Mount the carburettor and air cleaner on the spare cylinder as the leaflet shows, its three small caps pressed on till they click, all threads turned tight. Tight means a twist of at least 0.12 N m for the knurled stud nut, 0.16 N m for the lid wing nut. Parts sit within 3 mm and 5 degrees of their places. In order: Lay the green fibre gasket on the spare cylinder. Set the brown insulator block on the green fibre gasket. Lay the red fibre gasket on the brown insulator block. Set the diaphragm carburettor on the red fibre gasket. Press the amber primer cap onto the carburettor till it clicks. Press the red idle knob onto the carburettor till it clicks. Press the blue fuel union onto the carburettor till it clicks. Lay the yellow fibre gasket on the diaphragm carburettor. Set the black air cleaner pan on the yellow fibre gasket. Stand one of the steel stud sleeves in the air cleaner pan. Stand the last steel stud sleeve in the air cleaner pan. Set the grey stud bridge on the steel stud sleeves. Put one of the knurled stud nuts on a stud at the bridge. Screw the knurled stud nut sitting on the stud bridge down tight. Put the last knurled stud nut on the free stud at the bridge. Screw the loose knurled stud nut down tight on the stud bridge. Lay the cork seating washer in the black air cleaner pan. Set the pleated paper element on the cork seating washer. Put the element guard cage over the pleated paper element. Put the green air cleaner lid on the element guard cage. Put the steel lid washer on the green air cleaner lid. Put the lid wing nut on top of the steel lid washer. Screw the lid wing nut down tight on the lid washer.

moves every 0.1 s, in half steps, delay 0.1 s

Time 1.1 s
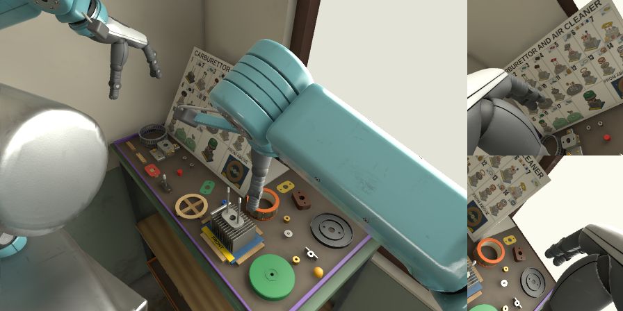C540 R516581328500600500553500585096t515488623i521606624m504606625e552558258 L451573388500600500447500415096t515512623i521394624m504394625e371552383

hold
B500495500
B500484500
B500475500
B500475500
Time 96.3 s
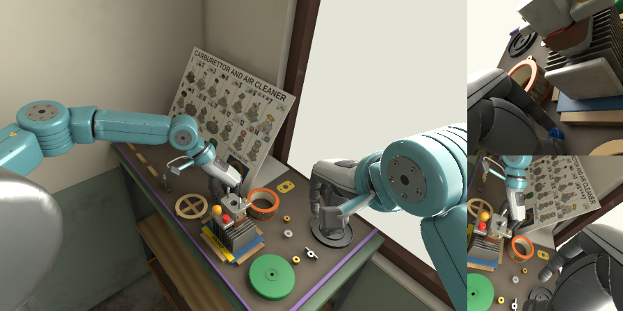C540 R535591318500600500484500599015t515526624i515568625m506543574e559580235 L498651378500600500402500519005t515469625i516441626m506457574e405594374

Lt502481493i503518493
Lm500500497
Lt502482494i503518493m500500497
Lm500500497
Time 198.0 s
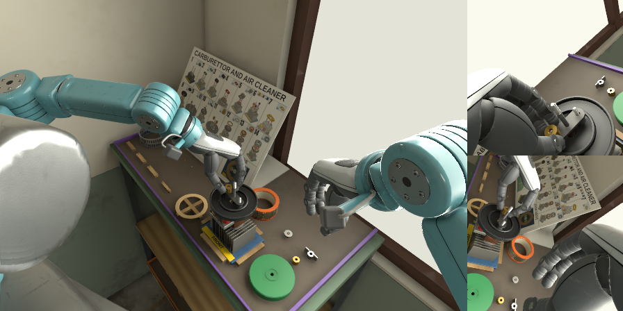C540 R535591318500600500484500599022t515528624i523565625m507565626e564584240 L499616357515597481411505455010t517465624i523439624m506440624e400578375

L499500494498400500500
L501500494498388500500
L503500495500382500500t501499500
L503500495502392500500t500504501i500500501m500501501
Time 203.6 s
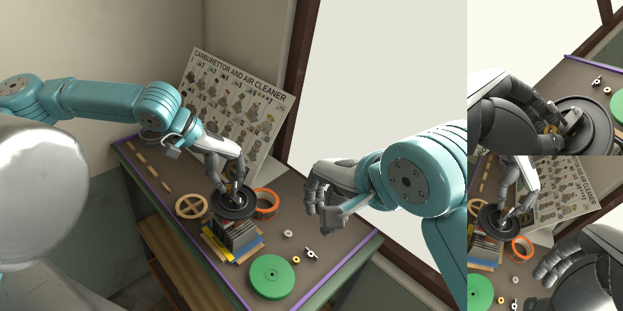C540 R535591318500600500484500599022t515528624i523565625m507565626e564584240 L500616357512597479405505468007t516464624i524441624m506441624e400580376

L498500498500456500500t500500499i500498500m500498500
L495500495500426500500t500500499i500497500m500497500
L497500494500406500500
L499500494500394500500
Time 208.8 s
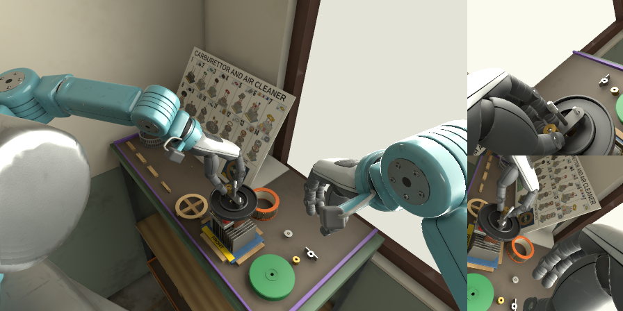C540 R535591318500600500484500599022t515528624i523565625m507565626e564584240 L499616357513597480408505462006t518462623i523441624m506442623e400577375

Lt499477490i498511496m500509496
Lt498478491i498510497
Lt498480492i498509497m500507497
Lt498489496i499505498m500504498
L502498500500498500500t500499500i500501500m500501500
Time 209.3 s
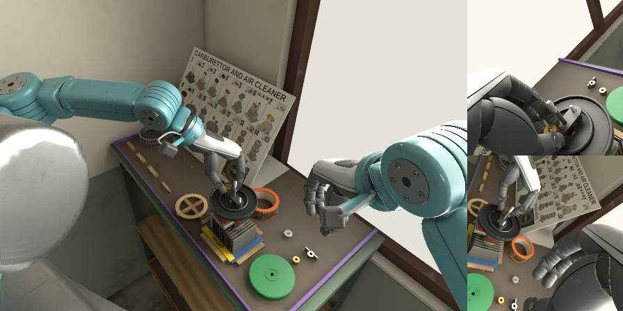C540 R535591318500600500484500599022t515528624i523565625m507565626e564584240 L500616357512597479405506471006t518463623i523441624m506442624e399580376

L502498500498480500500t500501500i500499500m500499500
L500498498498448500500t500501500i500498500m500498500
L497498494500424500500t500500499m500497500e518460483
L497500494500408500500
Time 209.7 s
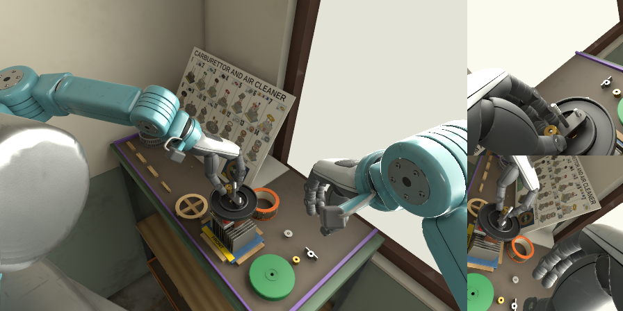C540 R535591318500600500484500599022t515528624i523565625m507565626e564584240 L500616357517597482415505447011t518466624i524439625m505440624e400576375

L499500494500394500500
L501500494500386500500e595454436
L503500495500382500500t499502501i500497501m501498502
L502500498502412502500t497504501m501499501
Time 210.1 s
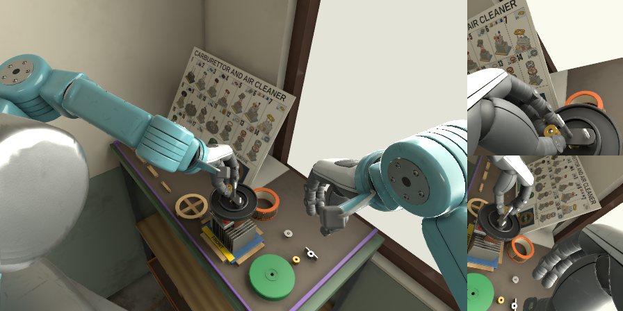C540 R535591318500600500484500599022t515528624i523565625m507565626e564584240 L500616356526597499478505403012t518466623i524439624m505439624e413567366

Lt499490497i499504499m500504499
L498502500500522502500t501476491i498512496m500511495e480498513
L496502503498576500500t503468486i498517494m499514493
L497500505498606500500t502475489i499511496m499511495e401520568
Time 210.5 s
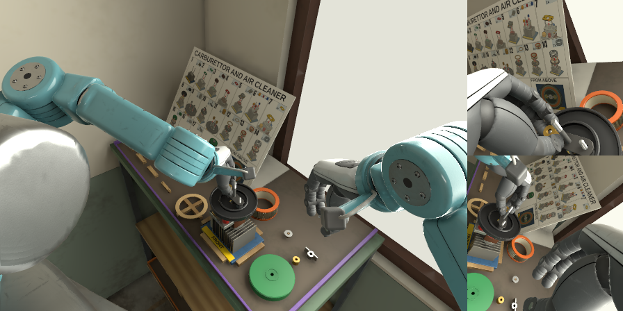C540 R535591317500600500484500599022t515528624i523565625m507565626e564584240 L500616356525597503489505401007t517462623i523440624m506440624e422565360

L497500507500616500500t502474487i498512495m499513493
L499500508500610500500t501476488i498510496m500512494e421542549
L501500508500598500500t501478490m500511495e446540533
L503498508500588498500t500482492i499508497m500509496
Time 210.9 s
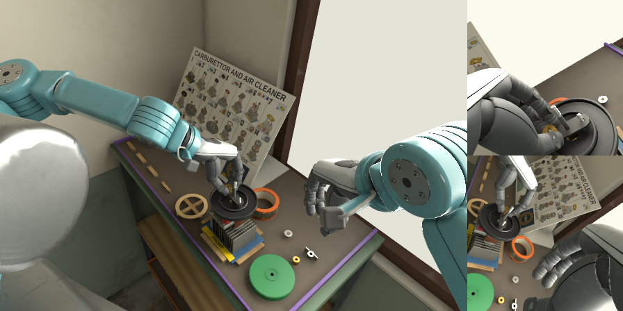C540 R535591318500600500484500599022t515528624i523565625m507565626e564584240 L500616356518597484421504439006t518461623i523441624m505440624e403572372

L505498505499560496500t500491497i499504499m500504498
Lt500499500i500499500m500499500
L500498502500478500500t499500500
L498500498500440500500t499500499i500499500m500498500e511476490
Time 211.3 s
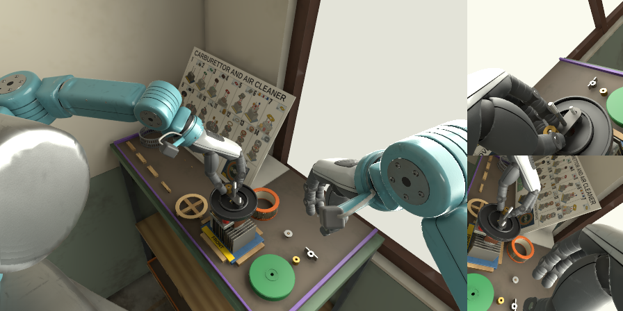C540 R535591318500600500484500599022t515528624i523565625m507565626e564584240 L500616357513597479406505467009t518464624i524440624m505440624e400579376

L497500496500418500500m500499500e524484488
L497500494498404500500t500499499
L501500494500392500500
L501500496502384500500t501498500m500501500e597460436
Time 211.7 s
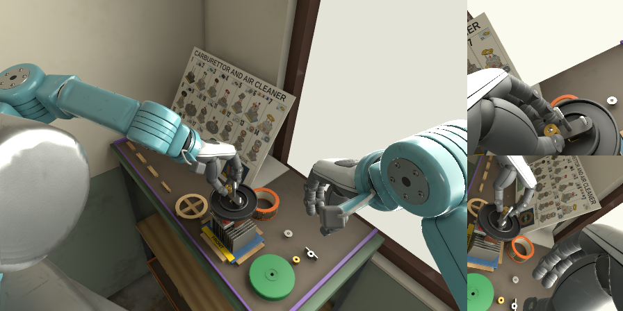C540 R535591318500600500484500599022t515528624i523565625m507565626e564584240 L499616356522597490444504417010t517464623i524439624m505439624e405574372

L502500498502386500500t498505502i500497501m501499502
L502500498500426500500m501501502
L502502500500480500500t499502501m501500501
L498502502500540500500t500488497i499506499m500504498e462498526
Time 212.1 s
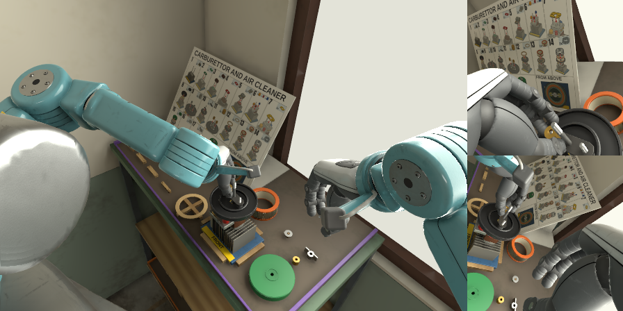C540 R536591317500600500484500599022t515528624i523565625m507565626e564584240 L500616357524597506505505400016t515468624i524437625m506439625e424568360

L498502502500588500500t502475491i498513496m500510495
L496502503500610502500t503469486i498516494m499513493
L499500506498614500500t502476489i499511496m499511495e406538557
L501500506498608500500t501479491e425534540
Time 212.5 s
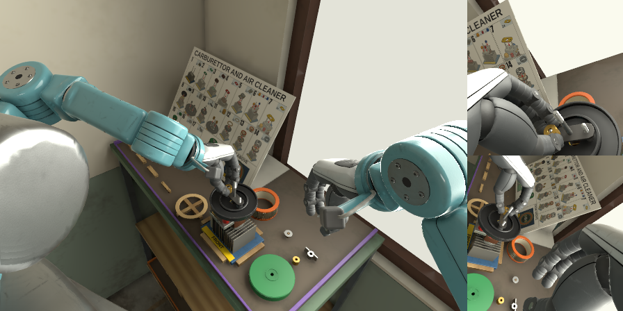C540 R535591318500600500484500599022t515528624i523565625m507565626e564584240 L500616356522597491445505417006t517462623i524441624m506441624e411571369

L503498506500598498500t501480492i498509497m500509497
L505498505500584498500t500487495i498506498m500506498
L505498503499548496500t499496499i499502500m500501500
L504498501500504498500t499500500i501500500m500498500
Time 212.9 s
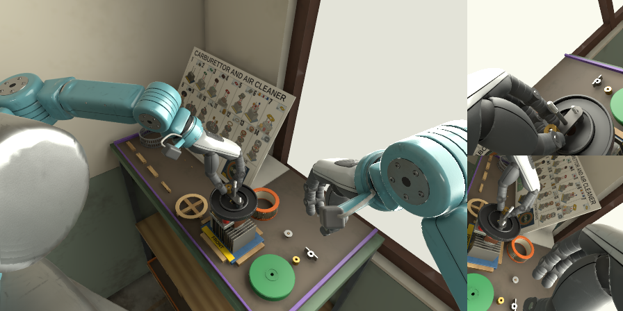C540 R535591318500600500484500599022t515528624i523565625m507565626e564584240 L499616357512597479405505468006t519462623i524441625m505443624e400580376

L500498498498460500500t498501499i501499499m500496500
L497500496498428500500i500498499
L497500494500408500500
L499500494500394500500t500499500
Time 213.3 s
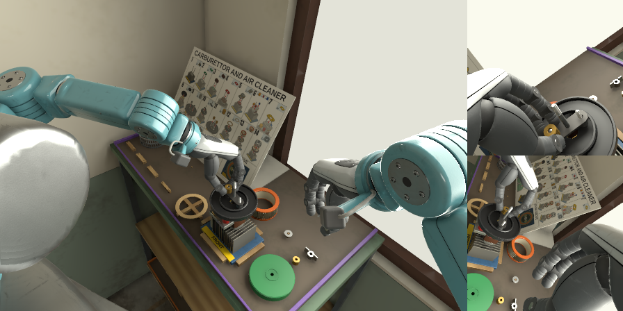C540 R535591318500600500484500599022t515528624i523565625m507565626e564584240 L499616357518597484422504437011t517465623i524439624m505440624e401576375

L501500494502386500500m500501500
L504500497502382500500
L502500498502404500500t498504501i500501501m502501502
L500500498502452500500m502501502
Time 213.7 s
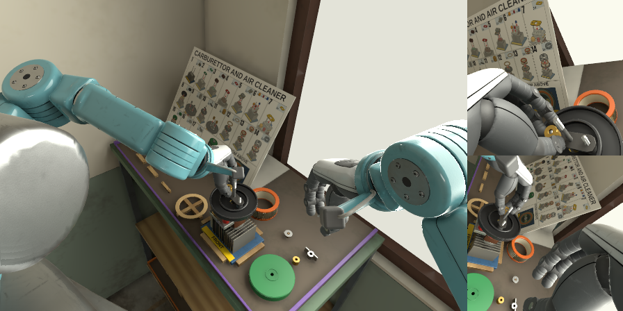C540 R535591317500600500484500599022t515528624i523565625m507565626e564584240 L500616356525597503493505400012t516466624i524438624m505440624e418568364

L500502500500510500500e490494504
L498502502498566502500t500497499m500501499
L498502502498602502500t501484495i499506498m499507496
L499500504500614500500t503473490i498511496m499512494e401540566
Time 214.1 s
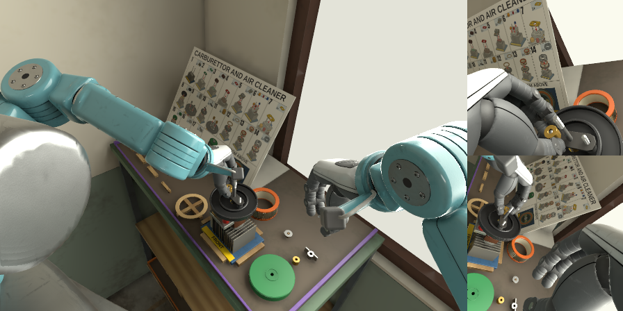C540 R535591318500600500484500599022t515528624i523565625m507565626e564584240 L500616357524597498473505404011t515466624i524439625m506441625e418568364

L501500504500610498500t502475490i498511496e416534548
L503498504500600498500t502477490m500511495
L507498503498590498500t500481492m500510496
L508498501498566498500t500490496i499506498m500504498
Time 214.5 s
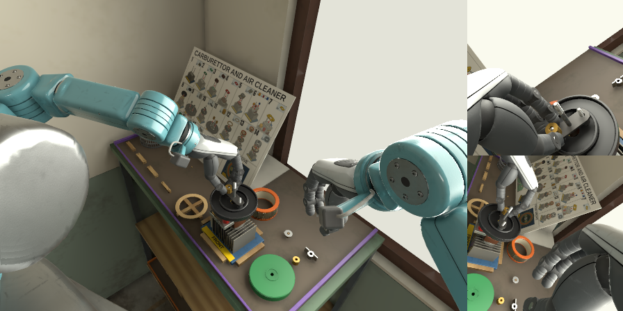C540 R535591318500600500484500599022t515528624i523565625m507565626e564584240 L499616357516597482413505450005t518462623i524440625m505444624e401576374

Lt499500500i500501500m500498501
L503498495500486500500t499501500i500499500m500496501
L501498492500444500500t499501500i499498500m500495501
L499500492500418500500m500496501
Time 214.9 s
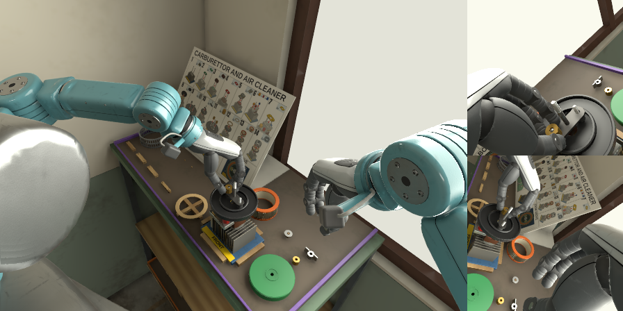C540 R535591318500600500484500599022t515528624i523565625m507565626e564584240 L500616357514597480409505459009t517465624i525439625m505443624e400580376

L497500494500402500500
L499500494500390500500i500501500m500499500
L501500496500382500500i500501500
L502500498502382500500t498501501m502498501e604470425
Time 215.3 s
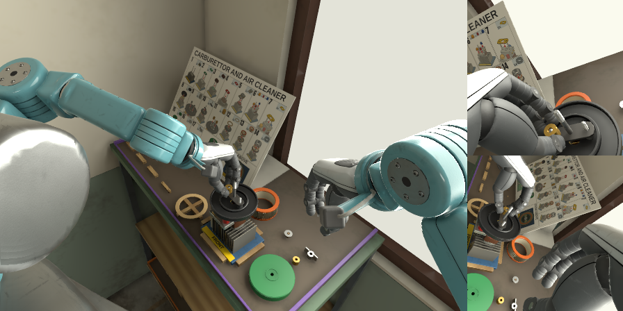C540 R535591318500600500484500599022t515528624i523565625m507565626e564584240 L500616356524597494460504408011t517465623i524438625m505440624e409570369

L502498498502420502500t498500500m501499501
L500500500502472502500t500487496i499506498m501505498
L499502504502532500500t503476490i498512496m499512495
L497502505502582500500t503474489i498513496m499512495
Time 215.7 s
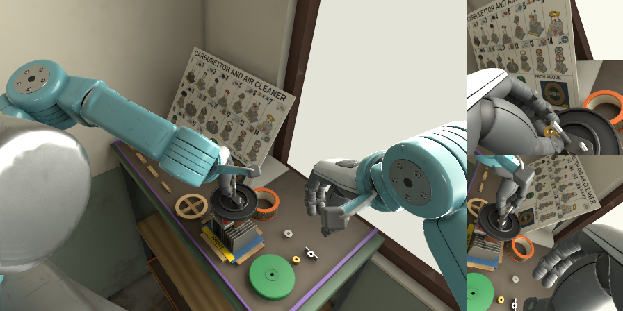C540 R535591317500600500484500599022t515528624i523565625m507565626e564584240 L500616356524597504500505400009t515464623i524440625m506440624e423566359

L497500507500608500500t503476490i498511496e403526568
L499500506500614500500t501479491i498509496m500509496
L501500506500606500500t500481493i498508497m500508497e426542544
L503500506500596498500t500484493i499507497m500507497
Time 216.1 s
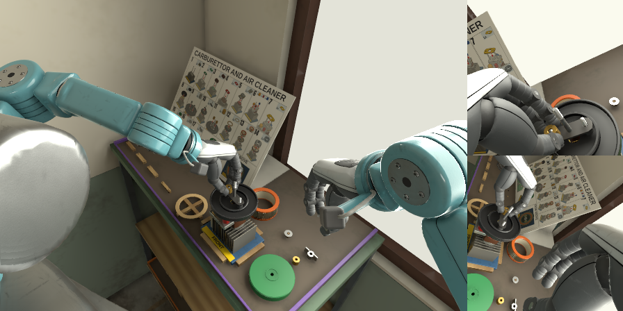C540 R535591318500600500484500599022t515528624i523565625m507565626e564584240 L500616357520597487430505428006t517462623i524441624m505441624e406572371

L505500505500584498500t499488495i499506498m500505498
L505500503500552498500t500495498i500502499m500502499
L502500502500514498500t501500500i500499500m500499500e496504503
L498500498500468500500t500501500i500498500m500498500
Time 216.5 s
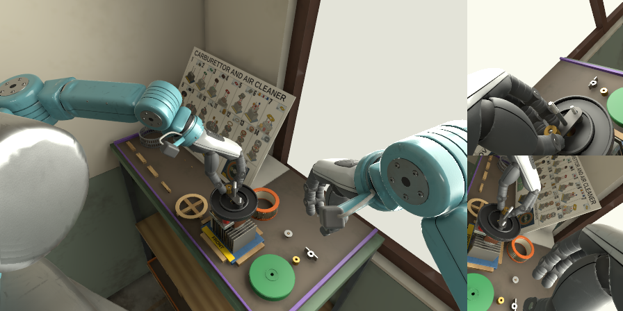C540 R535591318500600500484500599022t515528624i523565625m507565626e564584240 L500616357512597478405505469008t517464623i524441624m505442624e400580376

L497500496500432502500i500498500m500497500e510460486
L497500494500410500500m500498500
L499500494500396500500
L499500496500388500500
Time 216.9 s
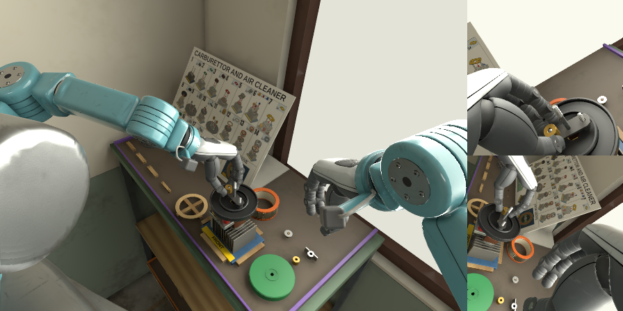C540 R535591318500600500484500599022t515528624i523565625m507565626e564584240 L499616356521597487433505426012t517465624i524438624m505439624e403573373

L502500498502382500500e602462429
L502500498502396502500t499503501i500501501m501501501
L502500498502442502500t499502501i500502501m501502501
L500500500502498502500i500503501
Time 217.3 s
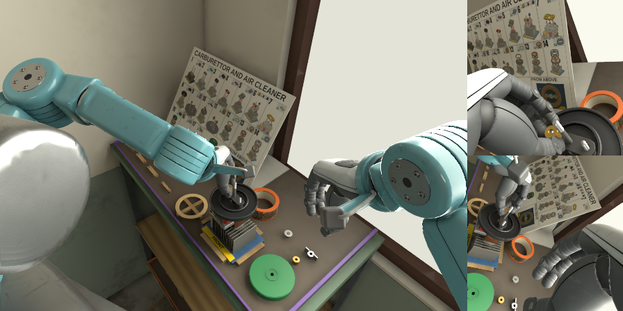C540 R535591317500600500484500599022t515528624i523565625m507565626e564584240 L500616356525597505503505400013t516467624i524439625m506439624e421566361

L498502502500556502500t501491498i499503499m500502499
L498502502498596500500t502478492i498509496m500508496e411514563
L497502505500612500500
L499500506500612500500t501481493i499509497m500508497e413540554
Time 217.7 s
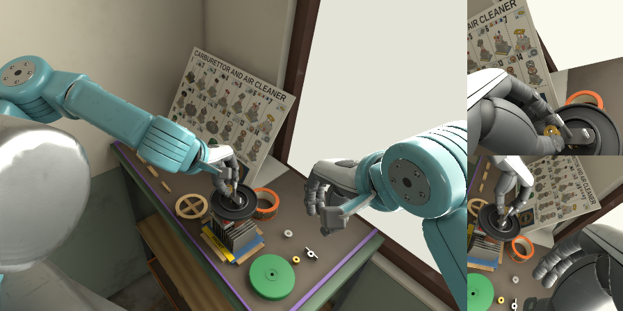C540 R535591318500600500484500599022t515528624i523565625m507565626e564584240 L500616356524597494458505409007t516463624i523441625m506441624e414567366

L501500506500604500500
L503500506500592498500t500483494e466546526
L505500505500574498500t499485495i498507498m500506498
L505500503500540498500t499487496i498506498m500505498
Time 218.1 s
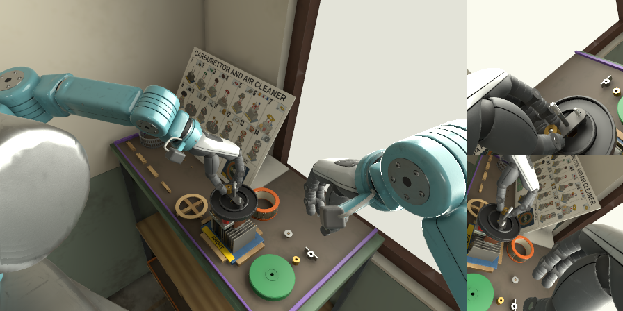C540 R535591318500600500484500599022t515528624i523565625m507565626e564584240 L500616357514597480408505461007t517463624i524442625m506441624e400577375

Lt498489496i499504498m500504498
Lt498491497i499503499m500502499
Lt498493497i500502499
Lt499495499i500501500m500501500
L502500500498496500500t500499500i500501500m500501500
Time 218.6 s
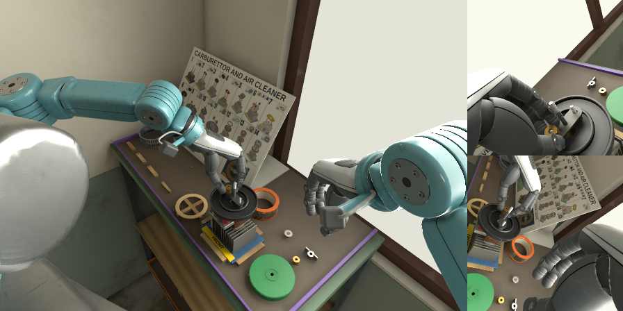C540 R535591318500600500484500599022t515528624i523565625m507565626e564584240 L500616357512597479404506471008t517464624i524441625m506442624e400580376

L500500500498482500500t500501500i500499500m500499500
L497500496500452502500t500501500i500499500m500498500
L497500494500426502500t500501500i500498500m500497500e518458483
L497500494500408500500t500502500i500498500
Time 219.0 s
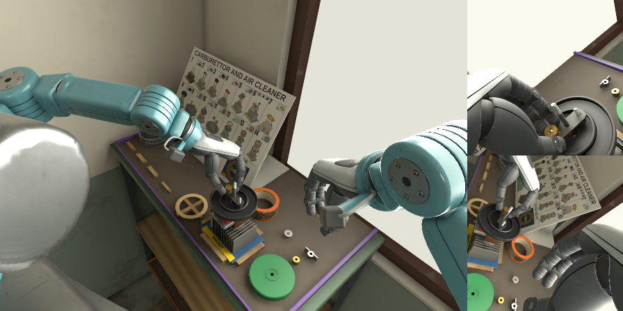C540 R535591318500600500484500599022t515528624i523565625m507565626e564584240 L500616357516597482414505449012t517466624i524439625m506440624e400577375

L499500494500396500500m500499500
L501500494502386500500e588452440
L503500495502382500500t500502500
L502500498502408500500t499499500i500501500m500500501
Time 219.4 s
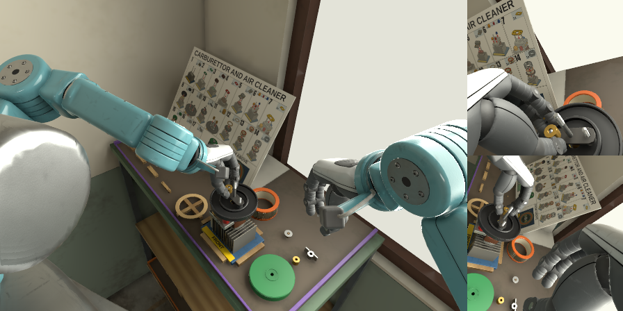C540 R535591318500600500484500599022t515528624i523565625m507565626e564584240 L500616356525597498476505403015t516468624i524438625m506438624e413567366

L500500498502456502500t499491497i499503499m500502499
L498500502500516502500t502478493i498509497m499508497
L499500504500570502500t504468487i498513495m499513494e436504547
L499500504500604500500t505470486i498513495
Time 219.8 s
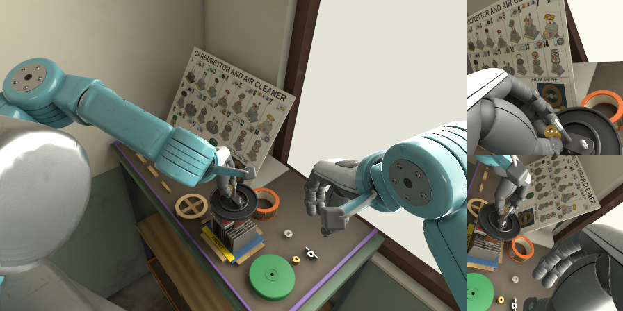C540 R535591317500600500484500599022t515528624i523565625m507565626e564584240 L500616356525597503491505401008t513464623i523441624m506441624e422566360

L499500506498614500500t505474489i498512496e401538566
L501500506498612500500t505477490i498511496e417538550
L505500505500600498500t505480492m500509496
L507500505500590498500t504483493i498510497m500507497
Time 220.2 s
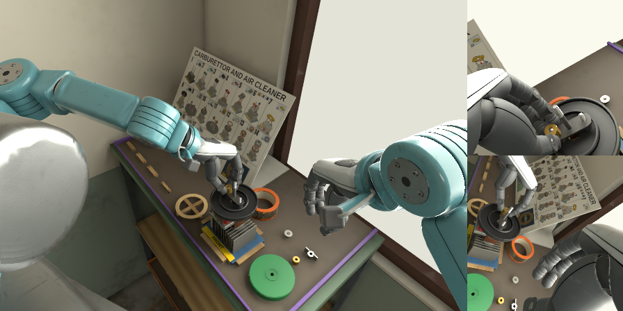C540 R535591318500600500484500599022t515528624i523565625m507565626e564584240 L499616357518597484422504438006t513462623i524440625m506441624e403571372

L507498503500564498500t502491498i499504499m500503499
Lt500499500i500499500m500499500
L502500498500482498500t499500500m500498500
L497502496500442500500t500500499i500498500m500497500e509472491
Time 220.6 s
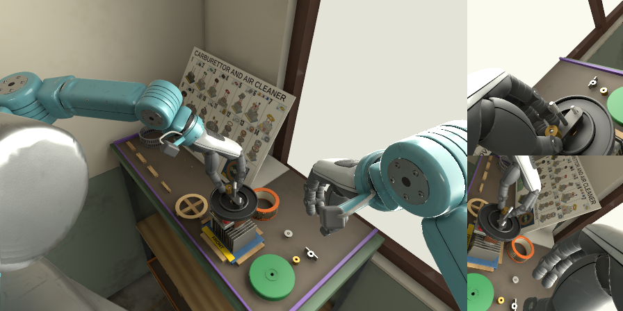C540 R535591318500600500484500599022t515528624i523565625m507565626e564583240 L500616357513597479406505468009t513465624i524440625m506441624e400579376

L497500494500420500500t500500499i500498500m500497500e526476486
L499500494500404500500
L501498494500390500500i500499500
L501498494502382500500m500501500
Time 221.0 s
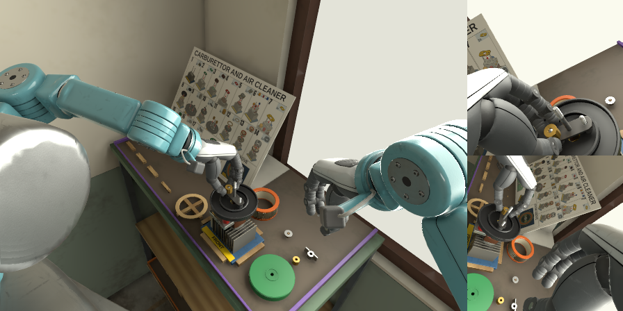C540 R535591318500600500484500599022t515528624i523565625m507565626e564584240 L500616357522597489442504419012t512465623i524438625m506438624e405574372

L503500495502384500500t503502502i500500501m500498502
L502500498502420500500t503503502i500503501m500502502e570484444
L500500500502472500500t502503501
L498500502502534500500t502497499i500501499m500500499
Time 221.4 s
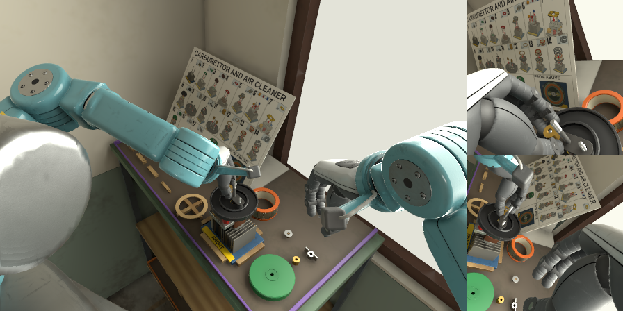C540 R536591317500600500484500599022t515528624i523565625m507565626e564584240 L500616356524597506504505400014t513468625i524439626m506438626e423568360

L499500504500584500500t502491498i499502499m500501499
L497500505500608500500t502485496i499505498m500505498e403526566
L497500505500612500500t502481494i499509498m500509497
L501500506500606500500t502477491i498511496m500510496e426538542
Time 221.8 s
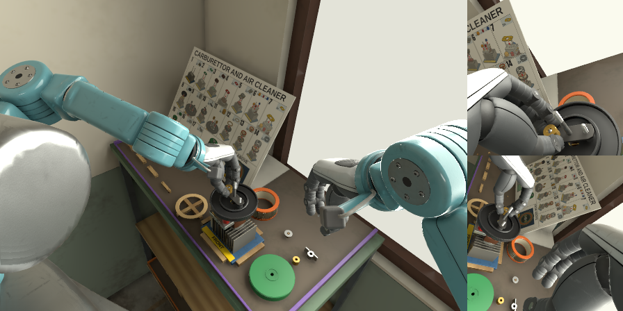C540 R535591318500600500484500599022t515528624i523565625m507565626e564584240 L500616356523597491446505416009t516463624i524440625m506440625e411571369

L505500505500598498500t500481492m500509496
L507498503500586498500t498489496i498506498m500504498
L508496501500552498500t496491497i499505499m501501500
L506496497498520498500
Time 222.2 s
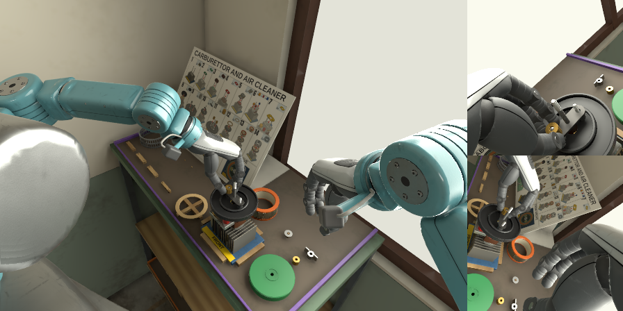C540 R535591318500600500484500599022t515528624i523565625m507565626e564584240 L499617358512597479406505467007t518463624i524439625m505443623e400580376

L504498497t496491497i499506498m501498501
Lt498493498i499503499m501498501
Lt499496498i499502499
L502500500500496500500t500498500i500501500m500501500
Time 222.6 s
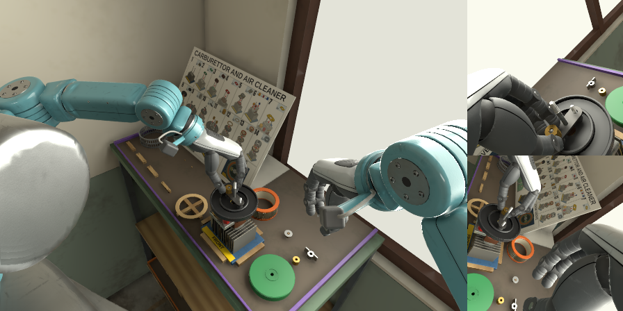C540 R535591318500600500484500599022t515528624i523565625m507565626e564584240 L500616357512597478404505471008t514464624i524441625m506441624e400582376

L502500500500488500500t501500500i500499500m499501499
L499500496500460502500t501501500i500498500m499499499
L497502494500430502500t501501500i500497500m500498500
L497500492500410500500t501502499i500496500m500497500
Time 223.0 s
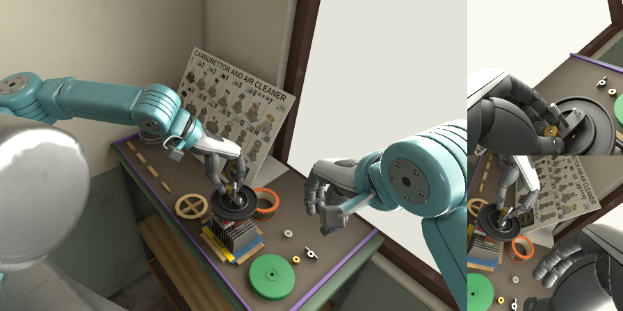C540 R535591318500600500484500599022t515528624i523565625m507565626e564584240 L500616357516597481412505452011t514466624i524440625m505441624e400579376

L497500494500396500500t501502500m500497500
L499500496500386500500
L504500497502382502500
L502500498502400502500t500498500i500505500m501502501
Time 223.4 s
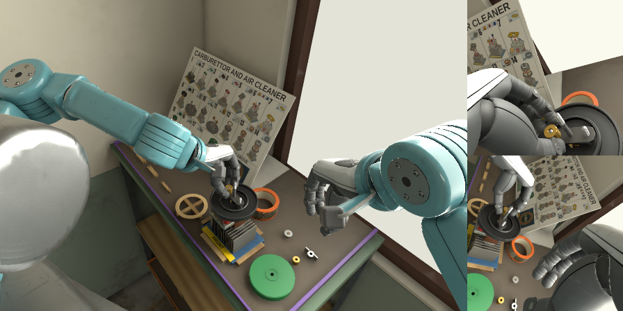C540 R535591318500600500484500599022t515528624i523565625m507565626e564584240 L500616356525597497472504404016t515468624i524436625m506437624e412570368

L499500496502446502500
L500500500502502502500t501499500m501503501e500496498
L499502504500560502500t502497499i500501499m500499500e443500539
L499502504498600500500t502491498i499503499m500501499
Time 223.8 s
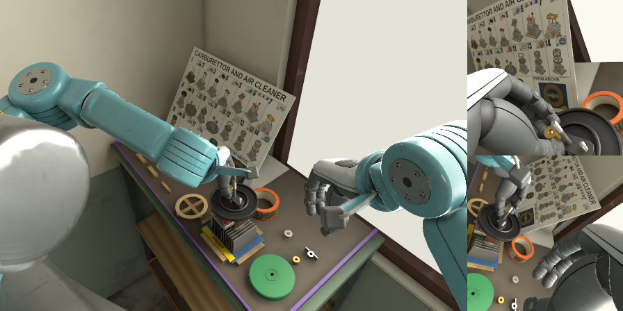C540 R535591318500600500484500599022t515528624i523565625m507565626e564584240 L500616356525597504494505400014t514468625i524440626m507439625e423568360

L497500505498614500500t502486496i499505498m499504498
L499498504500612500500t502481493i498508497m499508496e413540552
L501498504500600498500t501480492i498510496m499508496e440530532
L503498506500592498500t500482493
